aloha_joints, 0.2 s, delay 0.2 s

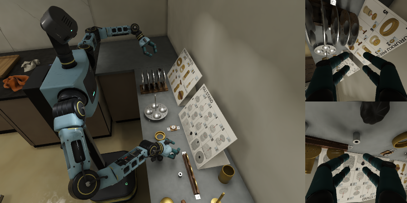R joints 10 63 -42 111 34 -31 -63, 504 -245 85, 66 30 -69, -41 91 0, 30, tips 19 -23 131, 19 23 131, -19 23 131, -19 -23 131. L joints 84 93 -85 87 -52 61 2, 500 467 304, 52 -48 -71, 84 41 34, 31, tips 19 23 131, 19 -24 131, -19 -24 131, -19 24 131. Torso joints 830. Base. Camera 349 -734 945, 8 72 -69, 99 -15 -5
[1.457, 1.623, -1.486, 1.517, -0.911, 1.060, 0.033, 0.28, 0.019, 0.023, 0.131, 0.019, -0.024, 0.131, -0.019, -0.024, 0.131, -0.019, 0.024, 0.131, 0.183, 1.104, -0.729, 1.935, 0.594, -0.540, -1.104, 0.27, 0.019, -0.023, 0.131, 0.019, 0.023, 0.131, -0.019, 0.023, 0.131, -0.019, -0.023, 0.131, 0.830, 0.000, 0.000, 0.000]

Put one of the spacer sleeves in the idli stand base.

[1.343, 1.662, -1.601, 1.439, -0.753, 0.811, 0.074, 0.28, 0.019, 0.024, 0.131, 0.019, -0.024, 0.131, -0.019, -0.024, 0.131, -0.019, 0.024, 0.131, 0.184, 1.104, -0.729, 1.934, 0.593, -0.540, -1.104, 0.27, 0.019, -0.023, 0.131, 0.019, 0.023, 0.132, -0.019, 0.023, 0.132, -0.019, -0.023, 0.132, 0.830, 0.000, 0.000, 0.000]
